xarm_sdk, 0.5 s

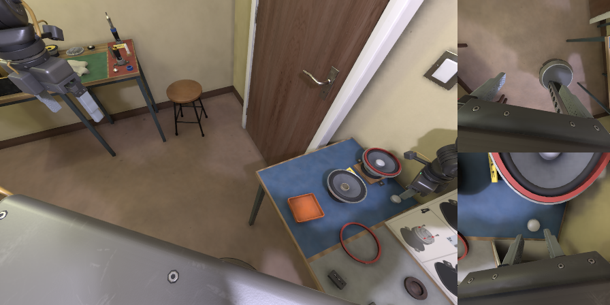R 586 -538 855, 1 -8 -100, 82 -57 6, 41. L 349 460 1208, 0 0 -100, 0 -100 0, 110. Camera 121 20 1509, 56 16 -81, 27 -96 0
right.set_servo_cartesian([586.0, -537.7, 855.2, 176.8, 3.3, 55.2])
right.set_gripper_position(320)
left.set_servo_cartesian([348.7, 459.5, 1208.3, 180.0, 0.0, 0.1])
left.set_gripper_position(850)

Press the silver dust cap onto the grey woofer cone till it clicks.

right.set_servo_cartesian([585.7, -541.0, 805.4, 176.5, 3.6, 55.2])
left.set_servo_cartesian([348.5, 459.5, 1208.4, 180.0, 0.0, 0.1])
